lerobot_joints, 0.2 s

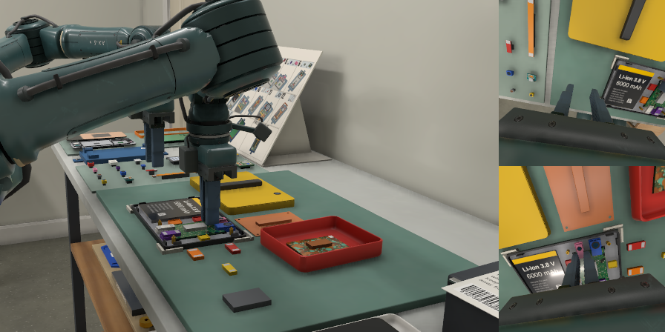R joints 108 6 -108 88 -71 75 -102, 431 39 33, 1 0 -100, 0 -100 0, 9. L joints 111 58 -102 116 -77 91 -123, 398 241 84, 0 0 -100, 0 -100 0, 32. Torso joints 244. Base. Camera 118 -780 341, 41 88 -25, 91 -42 2
{"right_j1.pos": 108.1, "right_j2.pos": 5.9, "right_j3.pos": -107.8, "right_j4.pos": 88.5, "right_j5.pos": -71.4, "right_j6.pos": 75.2, "right_j7.pos": -102.4, "right_grip.pos": 8, "left_j1.pos": 111.2, "left_j2.pos": 58.2, "left_j3.pos": -101.5, "left_j4.pos": 116.1, "left_j5.pos": -77.0, "left_j6.pos": 91.0, "left_j7.pos": -122.9, "left_grip.pos": 29, "t1.pos": 244.5, "forward.pos": 0.0, "left.pos": 0.0, "turn_left.pos": 0.0}

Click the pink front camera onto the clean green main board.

{"right_j1.pos": 108.3, "right_j2.pos": 6.0, "right_j3.pos": -107.7, "right_j4.pos": 88.8, "right_j5.pos": -71.5, "right_j6.pos": 75.3, "right_j7.pos": -102.1, "right_grip.pos": 0, "left_j1.pos": 111.4, "left_j2.pos": 58.1, "left_j3.pos": -101.4, "left_j4.pos": 116.1, "left_j5.pos": -76.9, "left_j6.pos": 91.2, "left_j7.pos": -123.0, "left_grip.pos": 29, "t1.pos": 243.9, "forward.pos": 0.2, "left.pos": 0.0, "turn_left.pos": 0.0}
